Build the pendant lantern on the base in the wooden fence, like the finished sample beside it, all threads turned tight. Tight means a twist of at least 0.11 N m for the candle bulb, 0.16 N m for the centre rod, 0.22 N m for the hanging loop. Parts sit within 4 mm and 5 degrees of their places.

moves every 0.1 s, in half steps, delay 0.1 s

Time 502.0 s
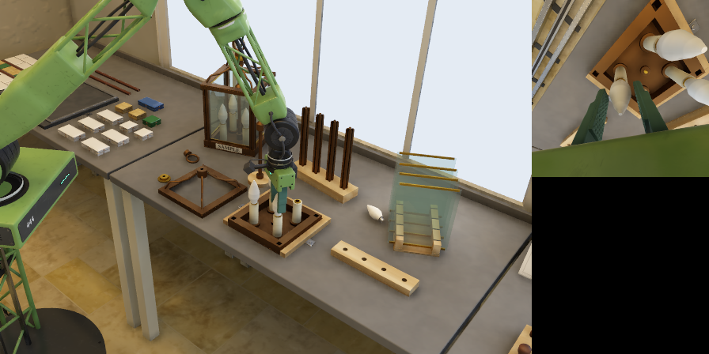C533 R516733570500600500470500595041e457570568

R500500500500436500500
R500500500500424500500
R500500500500422500500
R500500500500422500500
R501500501500422500500
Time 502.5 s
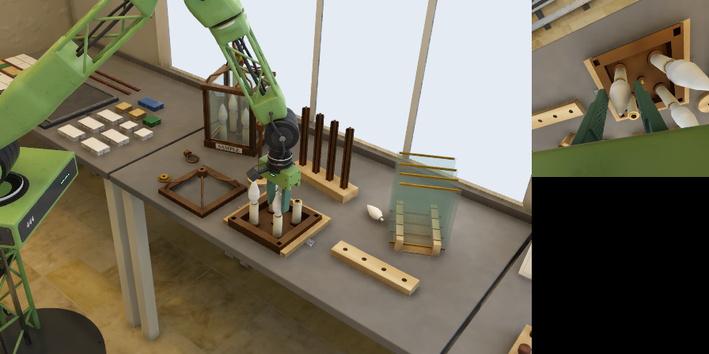C533 R516733570500600500426500568041e457570568

R501500501501424499500
R500500500501424499500
R499500499500422500500
R500500500499422499500
R500500500499424499500
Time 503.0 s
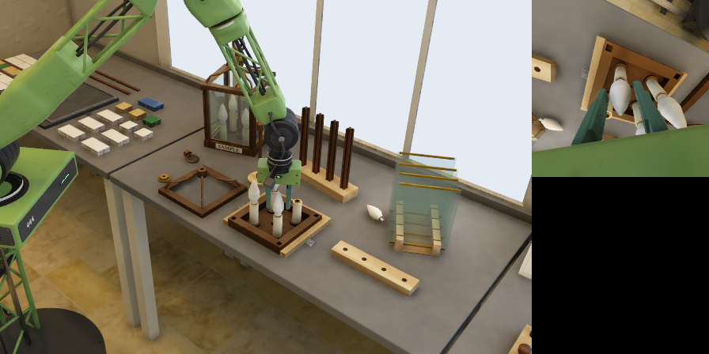C533 R516733570500600501400500502041e457570568

R500498500500424500500
R500500500500422500500
R500500500500422500500
R500500500499424501500
R500500500499424501500
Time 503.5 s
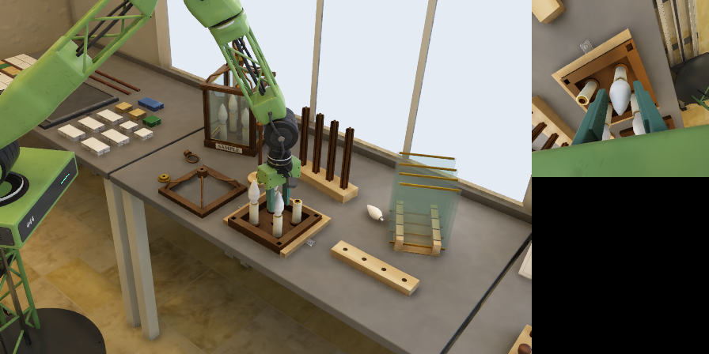C533 R516733570500600501423501436041e457570568

R500500500500422500500
R500500500501422499500
R500500500500424500500
R500500500500424500500
R500500500500422500500
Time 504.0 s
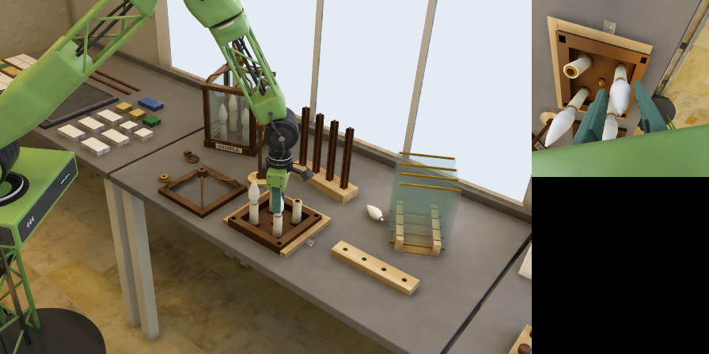C533 R516733570500600500484500401041e457570568

R500500500499422499500
R500500500499422499500
R500500500500424500500
R500500500500424500500
R500500500500422500500
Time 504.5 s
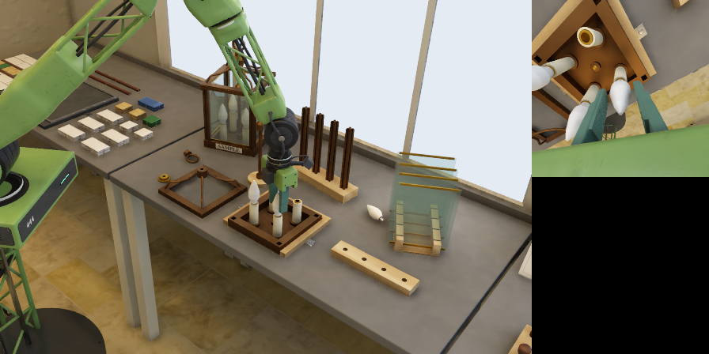C533 R516733570500600500554500416041e457570568

R500500500500422500500
R500500500500424500500
R500500500500424500500
R500500500499422499500
R500500500499422499500
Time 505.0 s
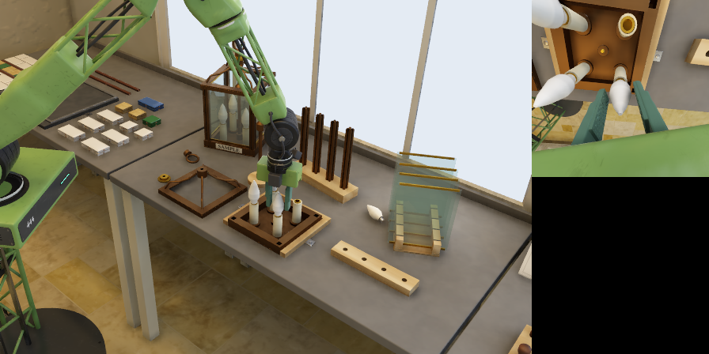C533 R516733570500600501596500472041e457570568

R500500500500424500500
R500500500500424500500
R500500500500428500485
R500500500500454500500
hold
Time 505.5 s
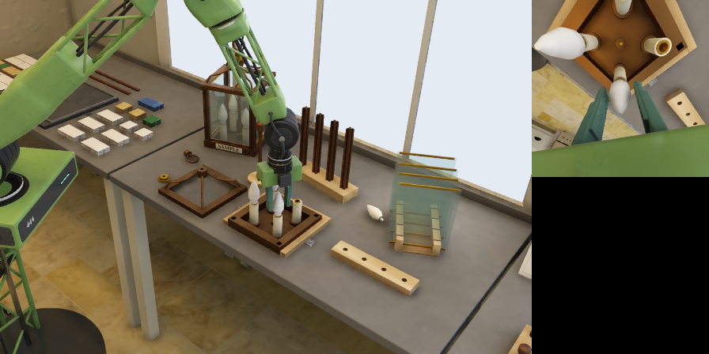C533 R516733570500600500591500541039e457570568

hold
R500500500500506500500
R500500500500532500495
R500500500500560500500
R500500500500576500500
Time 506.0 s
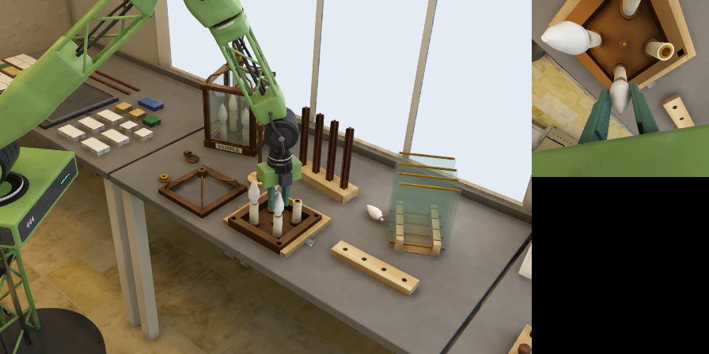C533 R516733570500600501592500539030e457570568

R500500500500578500500
R500500500500576500500
R500500500500576500500
R500500500501578501500
R500500500501578501500
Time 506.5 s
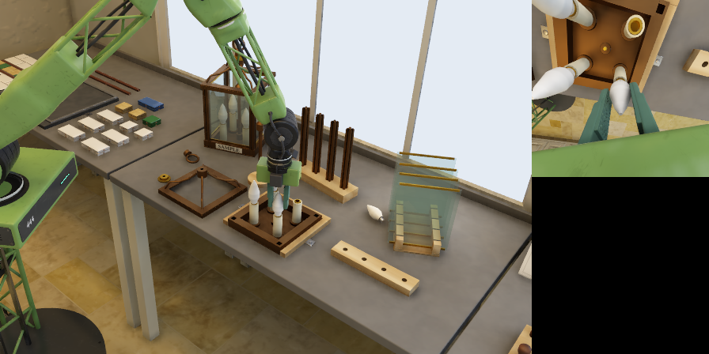C533 R516733570501600500595499470030e457570568

R500500500500578500500
R500500500500578500500
R500500500501578501500
R500500500501576501500
R500500500501576501500
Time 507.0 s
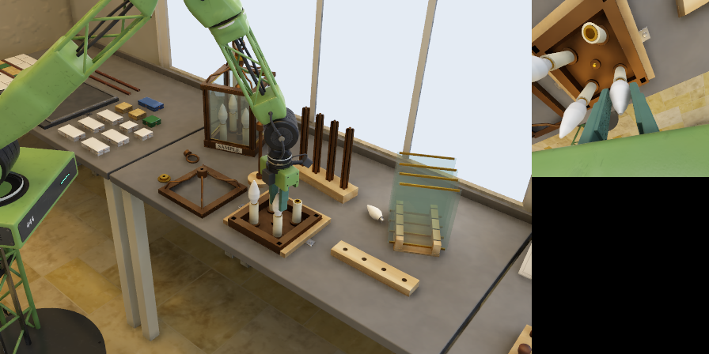C533 R516733570500600500551500414030e457570568

R500500500501578501500
R500500500501578501500
R500500500503578500500
R500500500501578499500
R500500500500576500500
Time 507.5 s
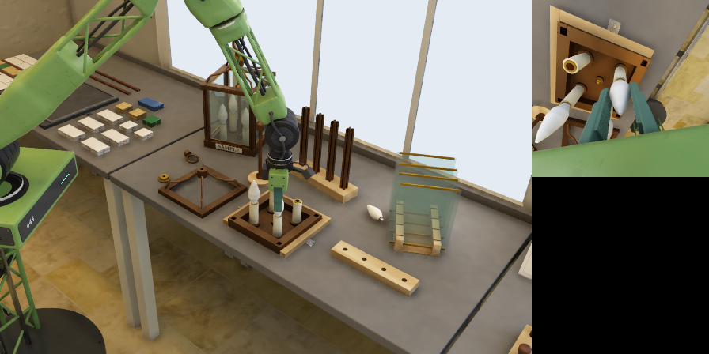C533 R516733570500600500482500402030e457570568

R500500500503576500500
R500500500501578499500
R500500500500578500500
R500500500500576500500
R500500500501576499500
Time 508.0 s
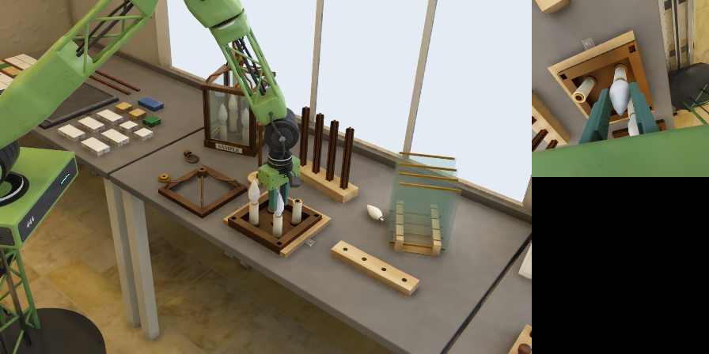C533 R516733570500600500421500438030e457570568

R500500500500578500500
R500500500500578500500
R500500500501578499500
R500500500500576500500
R500500500500576500500
